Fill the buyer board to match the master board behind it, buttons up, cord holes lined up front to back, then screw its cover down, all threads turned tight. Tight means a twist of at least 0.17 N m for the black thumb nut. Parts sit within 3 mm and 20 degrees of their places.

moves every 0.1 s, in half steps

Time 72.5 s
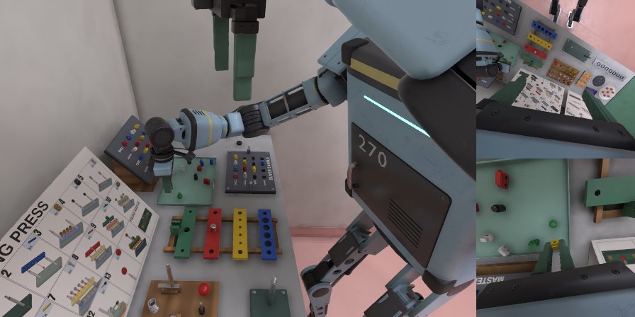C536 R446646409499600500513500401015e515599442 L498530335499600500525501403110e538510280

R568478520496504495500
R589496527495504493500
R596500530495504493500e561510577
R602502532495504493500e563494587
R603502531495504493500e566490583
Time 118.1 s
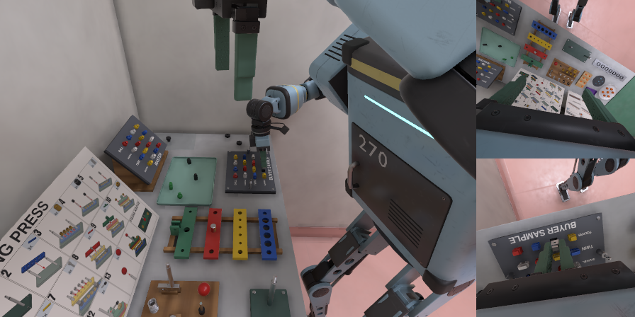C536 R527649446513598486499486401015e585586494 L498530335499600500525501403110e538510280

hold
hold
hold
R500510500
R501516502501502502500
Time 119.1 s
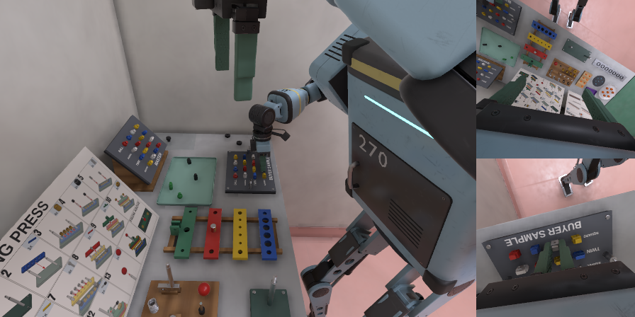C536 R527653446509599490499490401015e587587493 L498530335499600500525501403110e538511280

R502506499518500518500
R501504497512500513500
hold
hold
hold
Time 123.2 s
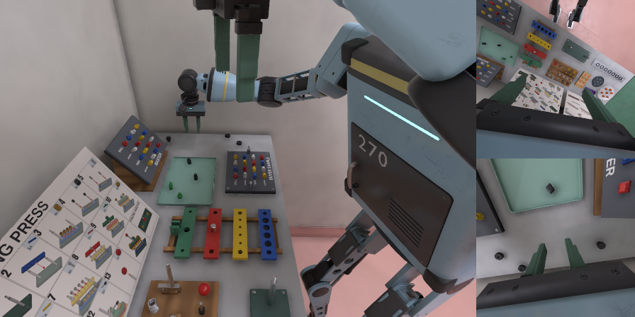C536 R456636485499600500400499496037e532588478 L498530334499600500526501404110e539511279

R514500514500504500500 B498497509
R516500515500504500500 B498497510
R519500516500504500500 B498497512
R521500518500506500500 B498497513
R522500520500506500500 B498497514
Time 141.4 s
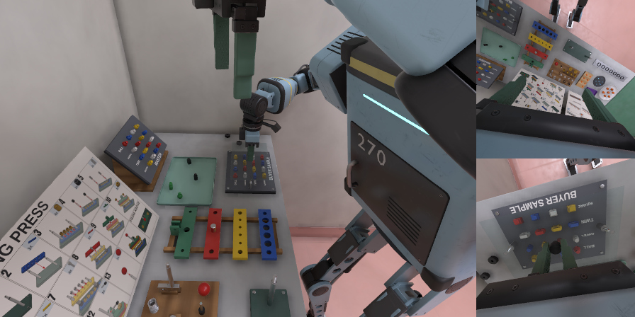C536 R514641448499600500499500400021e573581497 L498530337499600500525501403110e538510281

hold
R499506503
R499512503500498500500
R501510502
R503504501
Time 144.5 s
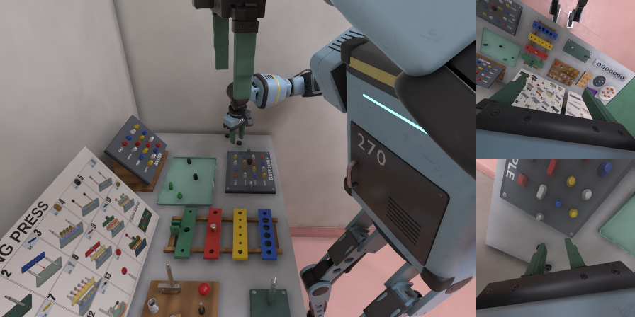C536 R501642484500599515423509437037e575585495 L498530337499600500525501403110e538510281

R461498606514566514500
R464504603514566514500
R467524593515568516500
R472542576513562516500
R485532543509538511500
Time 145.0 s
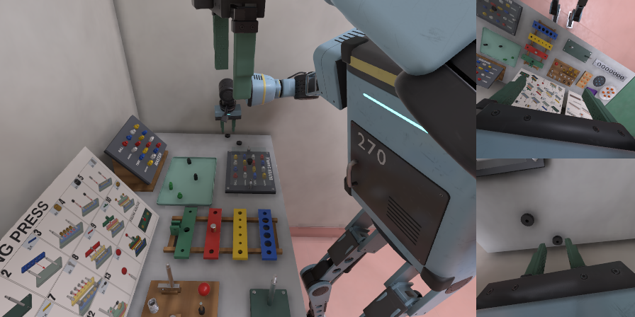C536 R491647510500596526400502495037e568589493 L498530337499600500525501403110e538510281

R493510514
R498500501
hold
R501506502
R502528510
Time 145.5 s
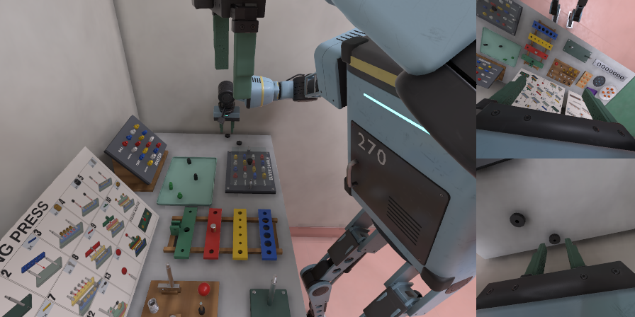C536 R491649511500596528400499501037e568590492 L498530337499600500525501403110e538510281

R505548517e498508496
R503542514
R501522508
R499508503
hold
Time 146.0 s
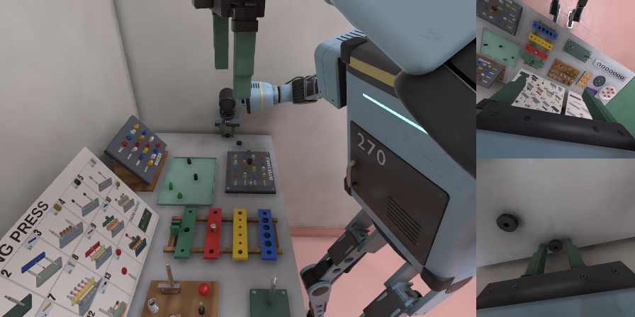C536 R491657514500596528400500500037e567591491 L498530337499600500525501403110e538510281

hold
R500500500500500500463
hold
hold
hold
R501494497
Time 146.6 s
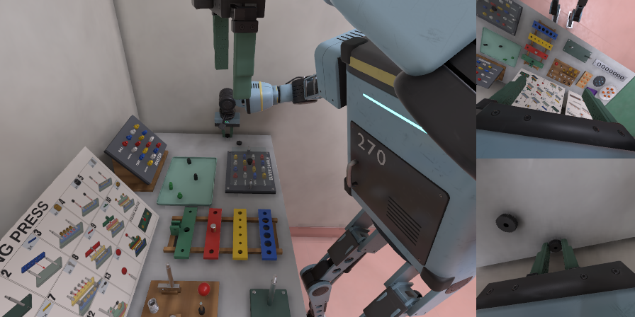C536 R491657514500596528400499500024e567591491 L498530337499600500525501403110e538510281

R504460490
R511426478500498500500
R524424453498484501500
R539442430497472499500
R550470415499466498500
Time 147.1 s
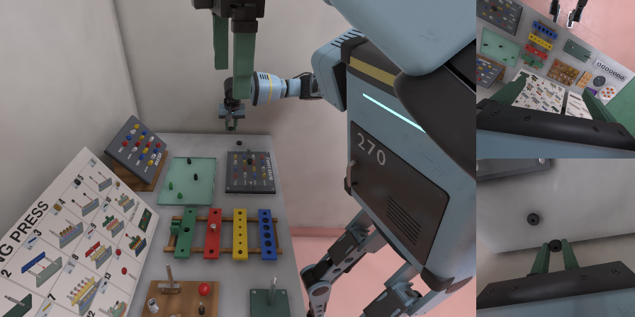C536 R496642505496596527401499489024e576588494 L498530337499600500525501403110e538510281

R553490407499464498500
R556502404499464498500
R554502405500464500500e555502493
R550508415500464500500e545496495
R539512430500466500500
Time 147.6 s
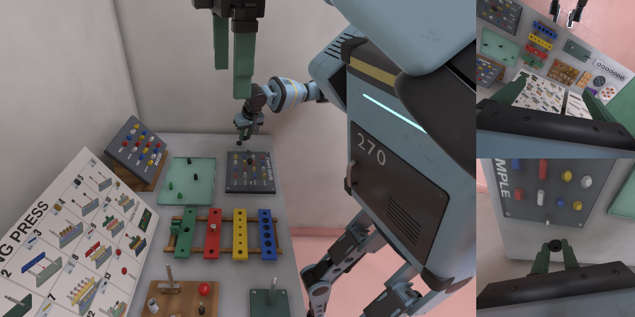C536 R510641482487596526409499460024e591590492 L498530337499600500525501403110e538510281

R522508459500480500500
R507502486
R502502499499498498500
hold
hold
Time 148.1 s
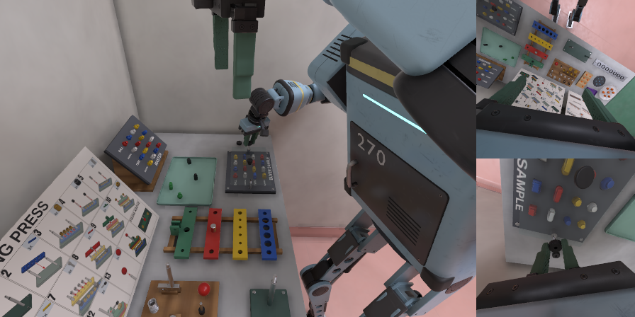C536 R514642475485596524415500448024e593590492 L498530337499600500525501403110e538510281

R500504500
R501508502
R502510504
R500510504
R499512503
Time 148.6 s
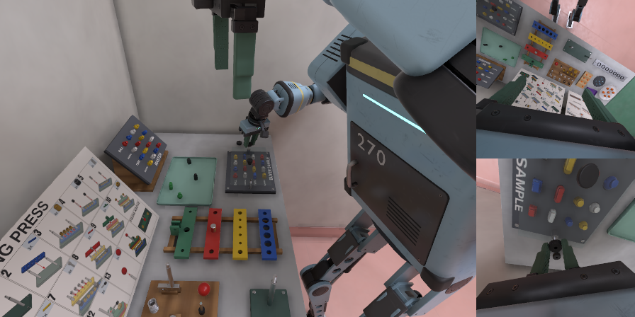C536 R514644476485596524415500448024e594590491 L498530337499600500525501403110e538510281

R499514498
R500512500
R500504500
hold
hold
R500502500500500500510
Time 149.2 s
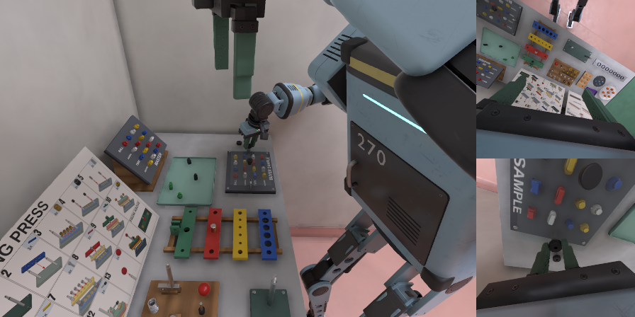C536 R514646476485596524415500448024e594590491 L498530337499600500525501403110e538510281

R500500500500494500500
R500500500496456495500
R499500498493416492500
R500502500492400490500
R502502499494396490500e502438525
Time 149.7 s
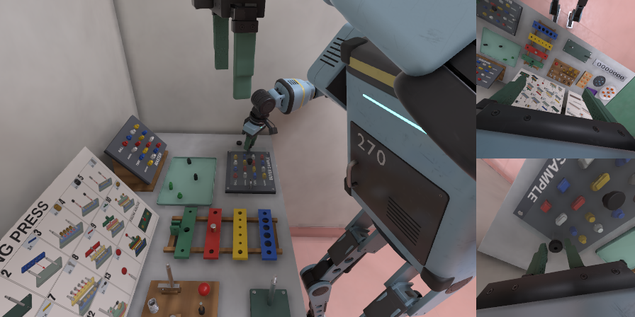C536 R514646475481597514444501417034e597582495 L498530337499600500525501403110e538510281

R499500498497394488500
R499500498499392487500
R500500500501390487500
R502500499505390485500
R502500499508390488500e461482509
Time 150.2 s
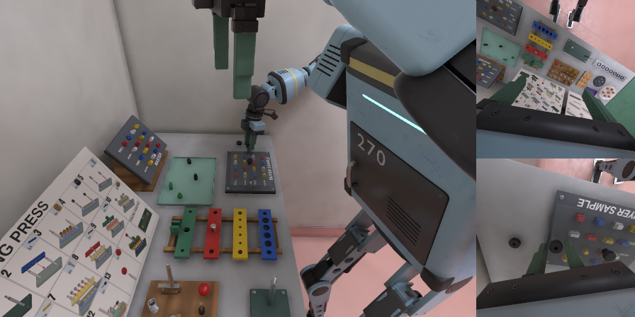C536 R514646475492600496550501414034e589569500 L498530337499600500525501403110e538510281

R500500500509390490500e475508502
R500500500509390494500
R500500500507390497500e484496502
R500502500506392498500e490498502
R500500500502394499500
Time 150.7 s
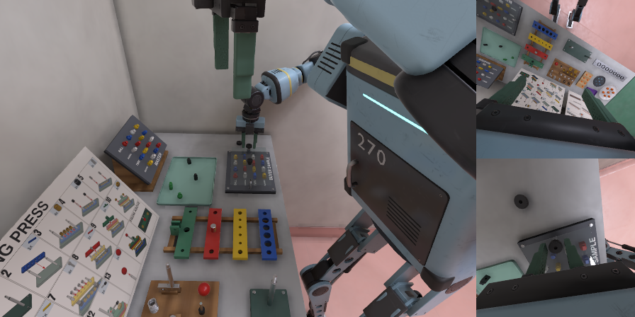C536 R514646475499600500600501500034e583569501 L498530337499600500525501403110e538510281

R500500500500394500500
R499500498500390500500
R502500499500392500500
R500500500500394500500
R500500500500394500500e500500500
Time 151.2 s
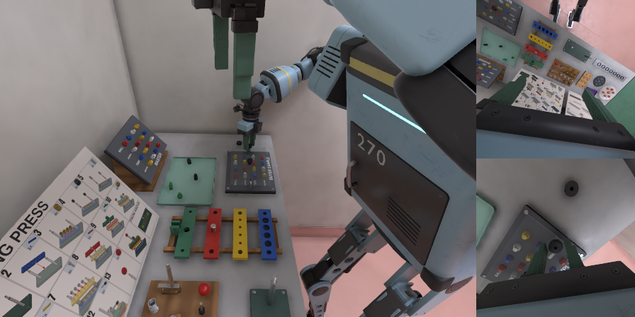C536 R514646475500600500552500585034e581565502 L498530337499600500525501403110e538510281

R500500500500394500500
R500500500498420501500
R500500500498462501500
hold
hold
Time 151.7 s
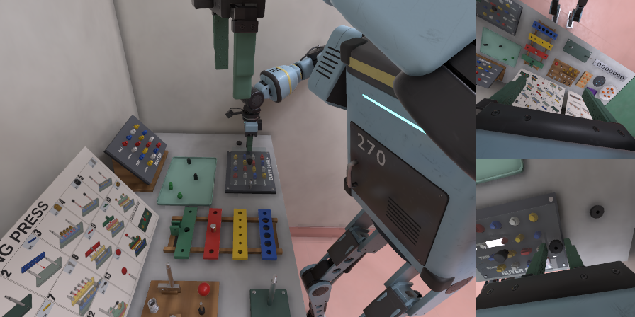C536 R514646475500600500497500600034e581564502 L498530337499600500525501403110e538510281

R500500500500502500466
R501498502502508499500e507514497
R501498502502540499500e515528494
R500500500500576500500
R500500500500598500500
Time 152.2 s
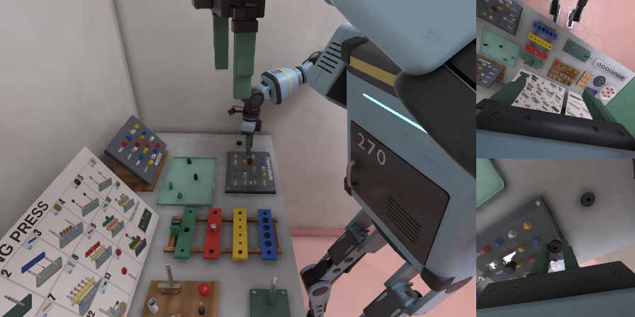C536 R514646475500600500537500593024e583569501 L498530337499600500525501403110e538510281

R500498500500608500500
R500498500500612500500
R498498501502614499500
R498498501502616499500
R498498501501616502500
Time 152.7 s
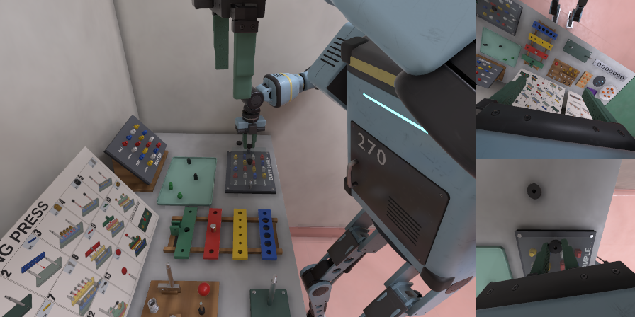C536 R514646475500600500597500522024e586577498 L498530337499600500525501403110e538510281

R499498503500614500500
R499498503502614499500
R500498500502610499500e504524490
R500498500500604500500
R500498500500604500500
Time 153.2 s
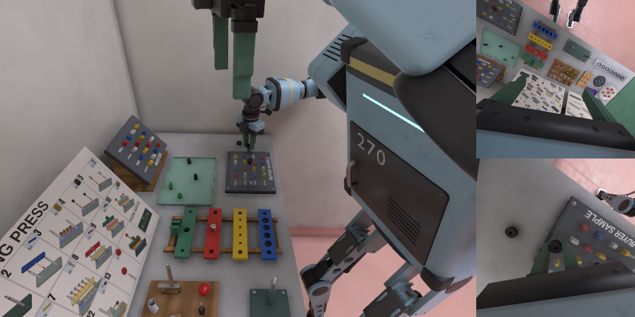C536 R514647475500600500560500420024e589586494 L498530337499600500525501403110e538510281

R498498501500608500500
R498498501501612502500
R498498501501614502500
R498498501500614500500
R498498501501614502500
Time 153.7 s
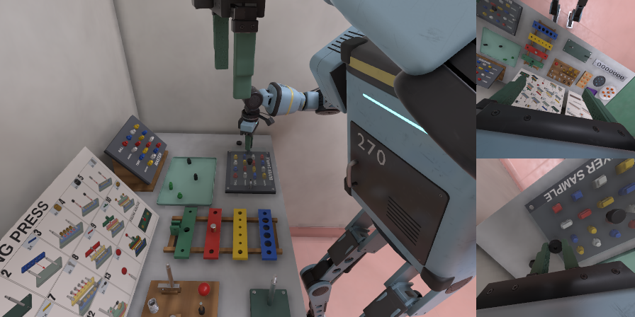C536 R514647475500600500459500409024e590599486 L498530337499600500525501403110e538510281

R498498501501614502500
R498496501501614502500
R498496501501614502500
R496496502501614502500
R496496502501614502500
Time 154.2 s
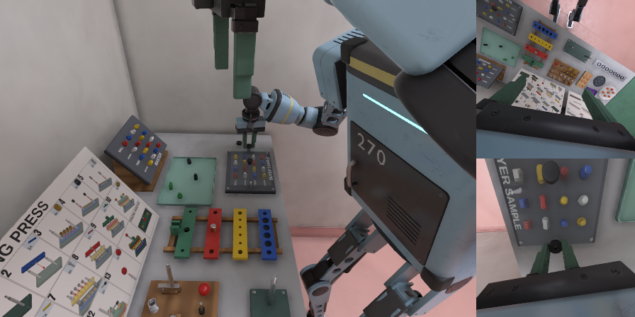C536 R515647475500600500400500494024e588614473 L498530337499600500525501403110e538510281

R496496502501614502500e482536456
R496496502501596502500e489516479
R496496502501552502500
R496496502501516502500
hold
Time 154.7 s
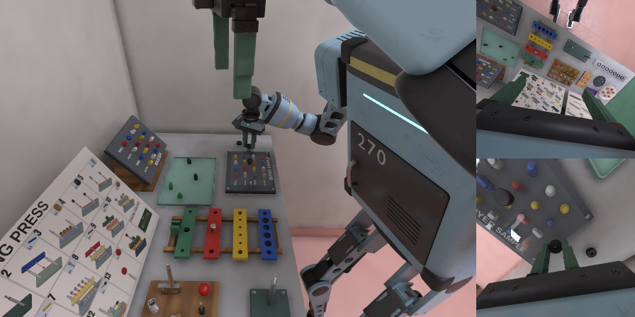C536 R515647475500600500413500549024e586620466 L498530337499600500525501403110e538510281

hold
R496496502501498502510
R496496502501498502507
hold
hold
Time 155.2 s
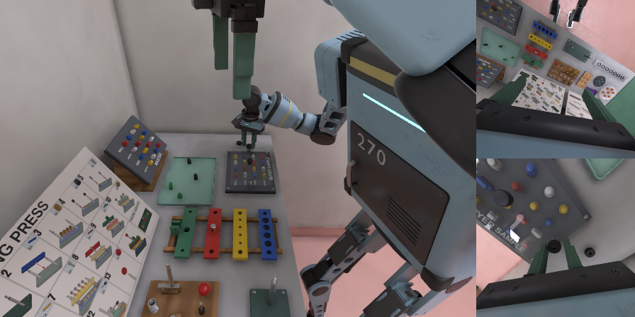C536 R514646475500600500413500549031e586619466 L498530337499600500525501403110e538510281

R500500500500480500500e511476532
R500500500500436500500e526440574
R502502499500400500500
R502502499499386498500
R501500497499386498500
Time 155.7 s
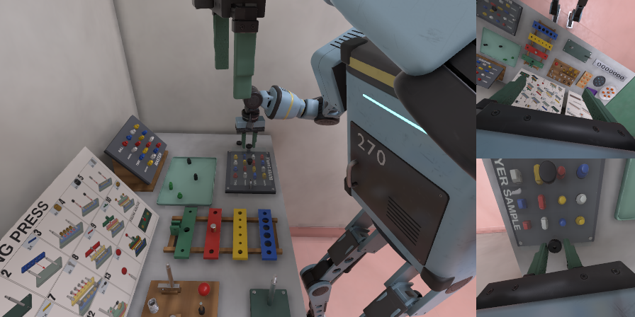C536 R514647475500600501403500475031e590607480 L498530337499600500525501403110e538510281

R502500499500386500500e506440547
R500500500500386500500
R500500500500386500500
R500500500499386498500
R500500500499388498500
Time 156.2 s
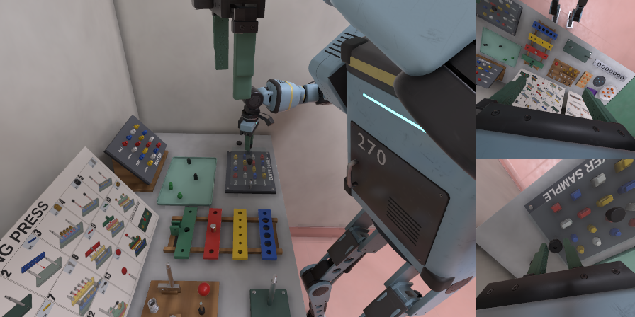C536 R514646475500600501467501406031e590591491 L498530337499600500525501403110e538510281

R500500500500386500500
R502500499500386500500
R502500499500386500500
R500500500500386500500
R500498500500386500500
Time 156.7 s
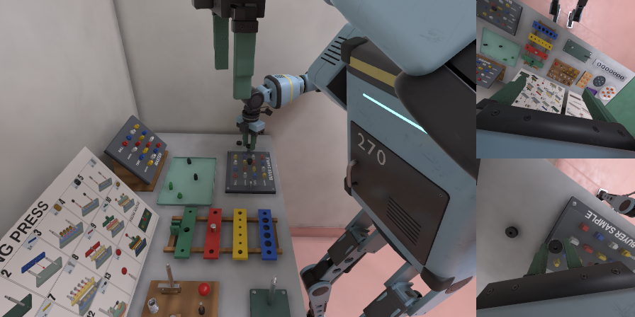C536 R514647475499600501568501427031e587580497 L498530337499600500525501403110e538510281

R500500500499386498500
R501500502499386498500
R501500502500384500500
R500500500500386500500
R500500500500386500500
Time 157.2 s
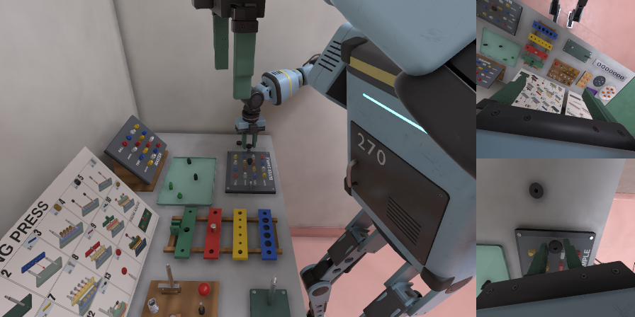C536 R514647475500600501596500527031e584571500 L498530337499600500525501403110e538510281

R500500500500386500500e492474507
R500500500500386500500
R500500500500384500500
R500500500500386500500
R500500500500404500500
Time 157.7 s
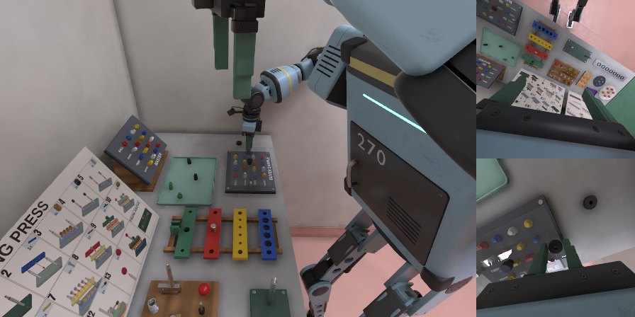C536 R514647475499600501521499598031e582565502 L498530337499600500525501403110e538510281

R500500500500448500500
hold
hold
R500500500500500500469
Re496494502
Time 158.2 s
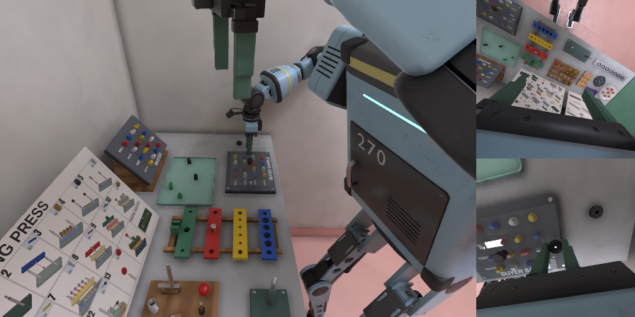C536 R514647475499600501497499600024e581565502 L498530337499600500525501403110e538510281

hold
hold
R500500500500504500500
R500500500500540500500
R500500500500586500500
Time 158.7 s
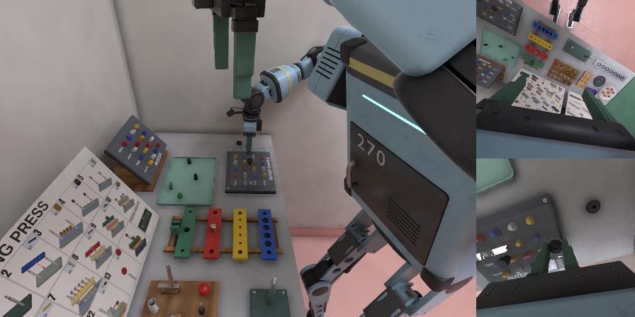C536 R514647475499600501510499600024e581564502 L498530337499600500525501403110e538511281

R500500500500610500500
R500500500500614500500e507514497
R500500500500614500500
R500500500500614500500
R500500500500614500500
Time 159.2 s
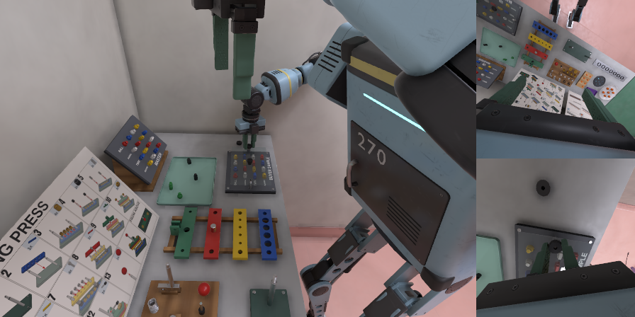C536 R514647475500600501596500529024e584570501 L498530337499600500525501403110e538510281

R500498500500614500500
R500498500500616500500
R500498500501616502500e513528490
R500498500501614502500
R500498500500614500500
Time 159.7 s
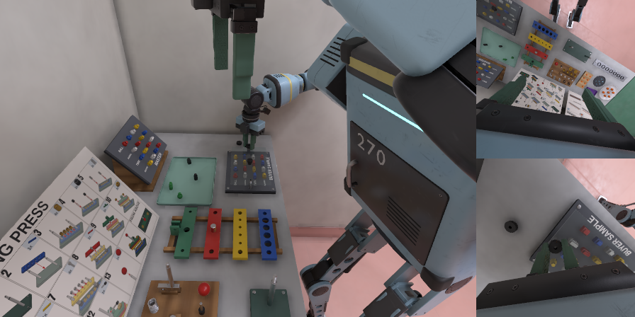C536 R514647475500600500577500437024e587578498 L498530337499600500525501403110e538510281

R500498500500614500500
R500498500501614502500
R500498500500614500500
R500498500500614500500
R500498500501616502500
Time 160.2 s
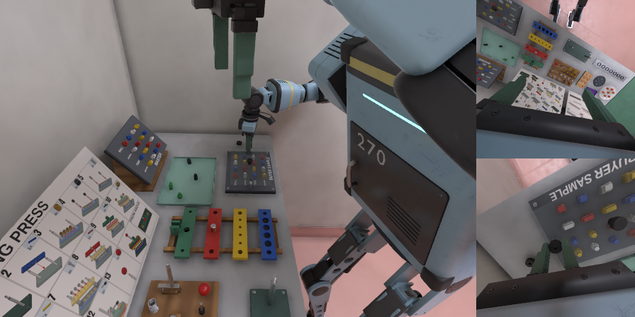C536 R514647475500600500469500405024e590590492 L498530337499600500525501403110e538510281

R498498501500616500500
R498498501500614500500
R498498501501612502500
R498498501501614502500e498546464
R498498501501616502500
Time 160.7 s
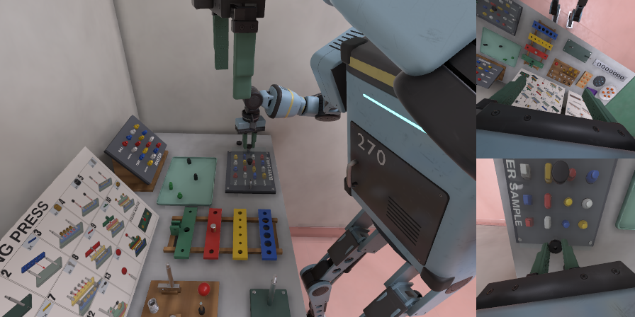C536 R515647475500600500401500484024e590604482 L498530337499600500525501403110e538510281

R496496502501614502500
R496496502501610502500
R496496502501576502500
R496496502501530502500
hold
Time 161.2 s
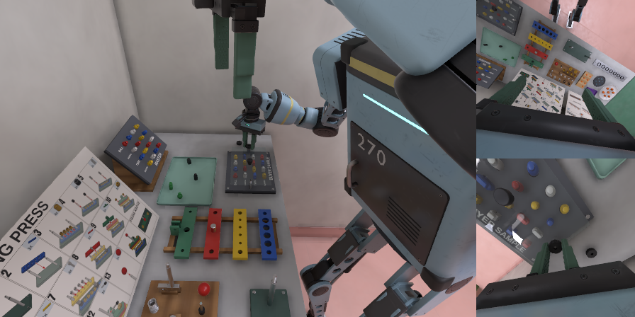C536 R515647475500600500413500549024e588615472 L498530337499600500525501403110e538510281

hold
R496496502501498502510
R496496502501498502507
hold
hold
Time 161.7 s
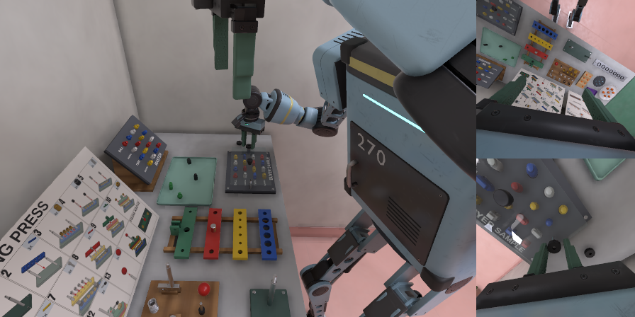C536 R514647475499600500412499548031e588614472 L498530337499600500525501403110e538510281

R500502500500482500500e506482519
R502502499502438499500
R502500499502400499500
R500500500499388498500
R500500500499386498500
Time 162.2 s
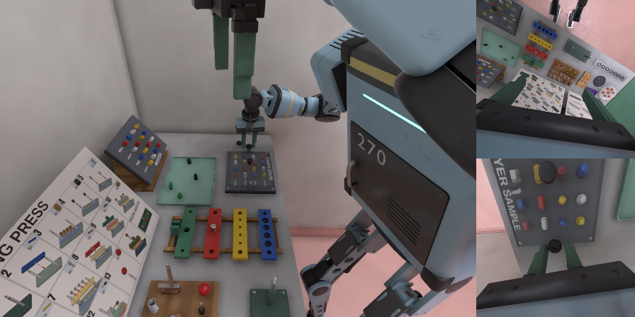C536 R514647475500600501401500486031e590605482 L498530337499600500525501403110e538510281

R500500500499386498500e504440546
R502500499500386500500
R502500499500386500500
R500500500499386498500
R500500500499386498500
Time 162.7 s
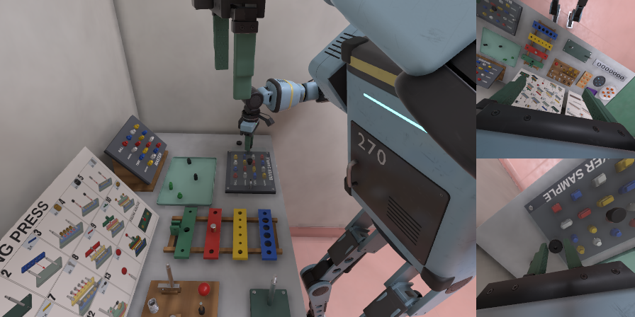C536 R514647475500600501478501403031e589589493 L498530337499600500525501403110e538510281

R500500500500386500500
R500500500500386500500
R500500500499386498500
R500500500499386498500
R500500500500386500500
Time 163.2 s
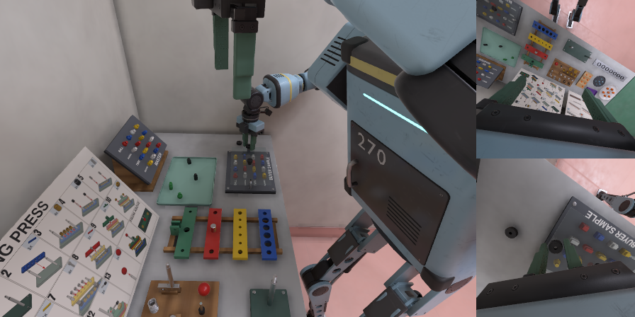C536 R514647475500600501576501435031e586578498 L498530337499600500525501403110e538510281

R500498500500386500500
R502498499500386500500
R500500500498386501500
R500500500500386500500
R501500502500384500500
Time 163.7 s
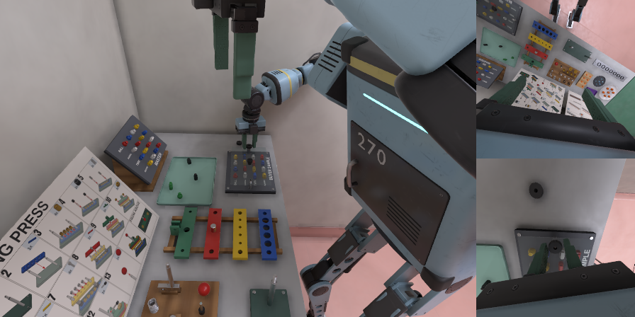C536 R514647475499600501593500537031e584570500 L498530337499600500525501403110e538510281

R500500500500386500500e488472507
R500500500500386500500
R500500500500386500500
R500500500500386500500
R500500500500404500500
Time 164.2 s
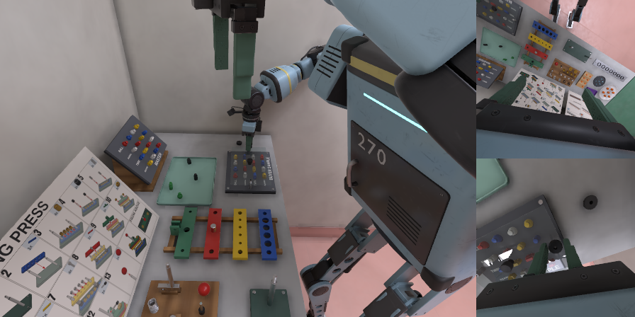C536 R514647475499600500521500598031e581564502 L498530337499600500525501403110e538510281

R500500500500448500500
hold
hold
R500500500500500500469
hold
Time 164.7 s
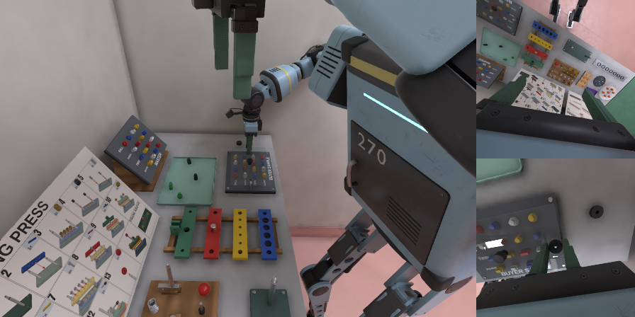C536 R514647475499600500497499600024e581563502 L498530337499600500525501403110e538510281

hold
hold
R500500500500504500500
R500500500500540500500
R500500500500586500500e504508498
R500500500500608500500
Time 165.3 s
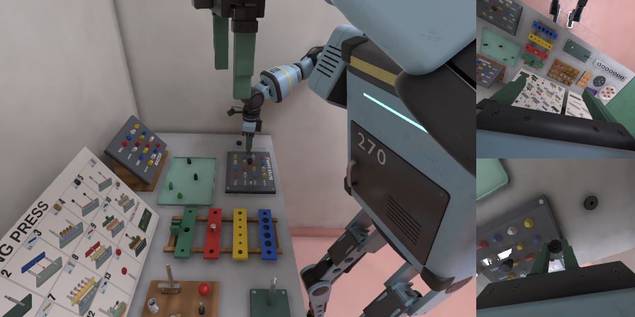C536 R514647475499600500529500596024e581565502 L498530337499600500525501403110e538510281

R500500500500614500500
R500500500500614500500
R500500500500614500500e505516496
R500500500500616500500
R500500500500614500500
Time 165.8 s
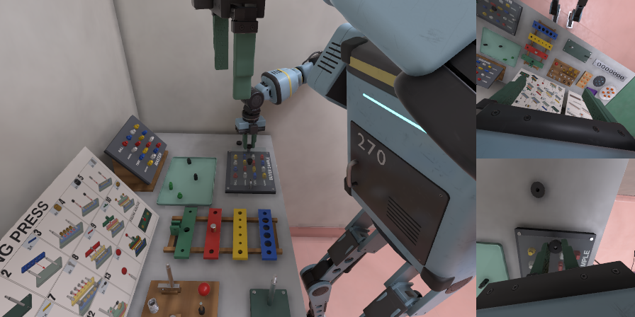C536 R514647475500600500598500519024e584570501 L498530337499600500525501403110e538510281

R500500500500614500500
R500500500500614500500
R500500500500614500500
R500500500500614500500
R500500500500616500500e510532487
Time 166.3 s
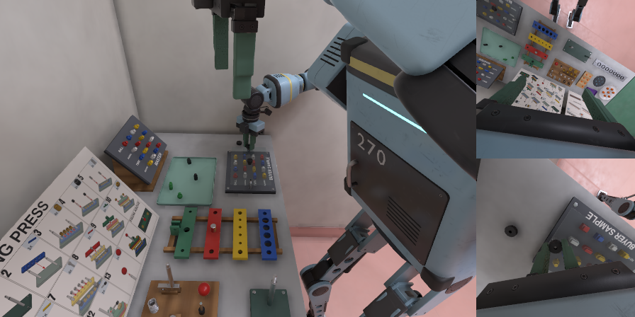C536 R514647475500600500562500422024e587579498 L498530337499600500525501403110e538510281

R500500500500616500500
R500500500500614500500
R500500500500614500500
R500500500500614500500
R498498501500614500500
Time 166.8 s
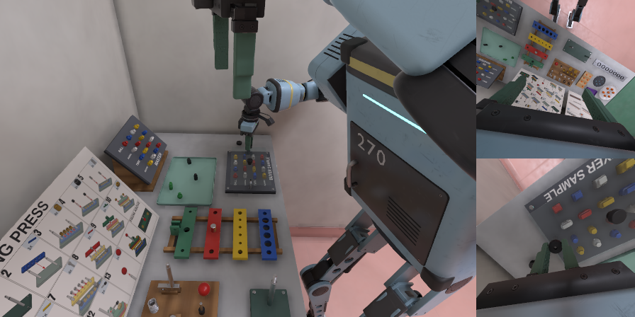C536 R514647475500600500459500409024e590590492 L498530337499600500525501403110e538510281

R498498501501614502500
R498498501501616502500
R498498501501614502500
R498498501501614502500
R496498502501616502500
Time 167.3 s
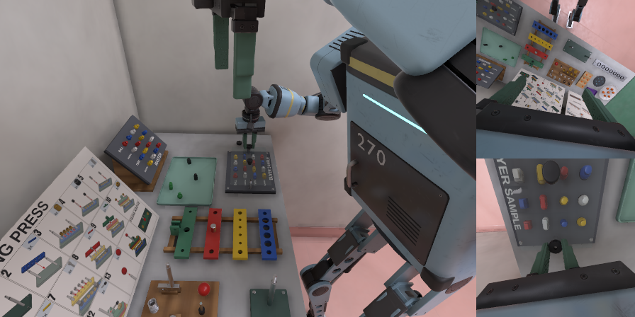C536 R515647475500600500400500494024e590605482 L498530337499600500525501403110e538510281

R496498502501612502500e490548454
R496498502501574502500
R496498502501528502500
hold
R496498502501500502500
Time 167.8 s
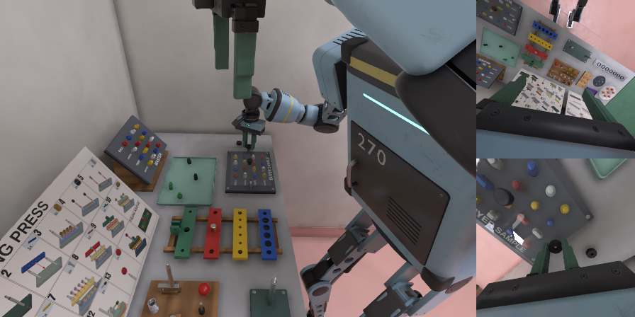C536 R515647475500600500412500548024e589612475 L498530337499600500525501403110e538510281

R496498502501500502510
R496498502501498502507
hold
hold
R502500499500496500500
